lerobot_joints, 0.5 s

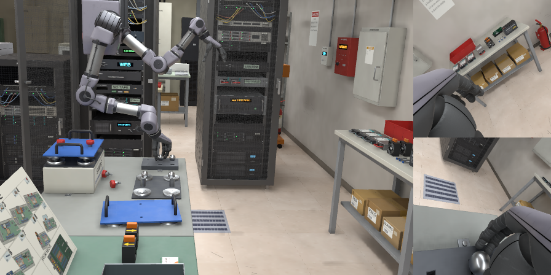R joints -23 0 102 32 -57 -58, 289 -192 39, 0 0 -100, 69 72 0, 39, tips 15 19 124, 23 74 125, 5 74 126, -11 40 66, -27 38 59. L joints 45 -18 98 -19 -106 -3, 604 168 506, 0 0 -100, -100 0 0, 96, tips 15 12 123, 26 -105 124, 5 -106 125, -16 -106 122, -40 -102 103. Torso joints 739. Base. Camera 185 -2383 668, 15 96 -23, 99 -14 4
{"right_j1.pos": -22.5, "right_j2.pos": 0.5, "right_j3.pos": 102.3, "right_j4.pos": 32.0, "right_j5.pos": -56.7, "right_j6.pos": -58.5, "right_grip.pos": 41, "right_thumb_x.pos": 14.6, "right_thumb_y.pos": 19.5, "right_thumb_z.pos": 124.2, "right_index_x.pos": 22.9, "right_index_y.pos": 73.7, "right_index_z.pos": 125.5, "right_middle_x.pos": 5.0, "right_middle_y.pos": 74.2, "right_middle_z.pos": 125.7, "right_ring_x.pos": -11.3, "right_ring_y.pos": 40.0, "right_ring_z.pos": 65.7, "right_little_x.pos": -27.1, "right_little_y.pos": 37.9, "right_little_z.pos": 59.0, "left_j1.pos": 45.3, "left_j2.pos": -18.1, "left_j3.pos": 98.4, "left_j4.pos": -18.7, "left_j5.pos": -106.3, "left_j6.pos": -2.7, "left_grip.pos": 100, "left_thumb_x.pos": 15.0, "left_thumb_y.pos": 12.0, "left_thumb_z.pos": 123.1, "left_index_x.pos": 25.9, "left_index_y.pos": -105.4, "left_index_z.pos": 124.4, "left_middle_x.pos": 5.0, "left_middle_y.pos": -106.2, "left_middle_z.pos": 125.3, "left_ring_x.pos": -16.1, "left_ring_y.pos": -106.3, "left_ring_z.pos": 121.7, "left_little_x.pos": -39.7, "left_little_y.pos": -102.0, "left_little_z.pos": 103.2, "t1.pos": 738.6, "forward.pos": 0.0, "left.pos": 0.0, "turn_left.pos": 0.0}

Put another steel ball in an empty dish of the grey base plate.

{"right_j1.pos": -22.6, "right_j2.pos": 0.5, "right_j3.pos": 102.3, "right_j4.pos": 32.0, "right_j5.pos": -56.7, "right_j6.pos": -58.4, "right_grip.pos": 13, "right_thumb_x.pos": 16.0, "right_thumb_y.pos": 32.5, "right_thumb_z.pos": 122.6, "right_index_x.pos": 21.8, "right_index_y.pos": 62.8, "right_index_z.pos": 124.5, "right_middle_x.pos": 5.0, "right_middle_y.pos": 62.4, "right_middle_z.pos": 123.7, "right_ring_x.pos": -11.4, "right_ring_y.pos": 39.8, "right_ring_z.pos": 65.3, "right_little_x.pos": -27.4, "right_little_y.pos": 37.9, "right_little_z.pos": 58.5, "left_j1.pos": 45.3, "left_j2.pos": -18.1, "left_j3.pos": 98.4, "left_j4.pos": -18.7, "left_j5.pos": -106.3, "left_j6.pos": -2.7, "left_grip.pos": 100, "left_thumb_x.pos": 15.0, "left_thumb_y.pos": 12.0, "left_thumb_z.pos": 123.1, "left_index_x.pos": 25.9, "left_index_y.pos": -105.4, "left_index_z.pos": 124.4, "left_middle_x.pos": 5.0, "left_middle_y.pos": -106.2, "left_middle_z.pos": 125.3, "left_ring_x.pos": -16.1, "left_ring_y.pos": -106.3, "left_ring_z.pos": 121.7, "left_little_x.pos": -39.7, "left_little_y.pos": -102.0, "left_little_z.pos": 103.2, "t1.pos": 738.6, "forward.pos": 0.0, "left.pos": 0.0, "turn_left.pos": 0.0}
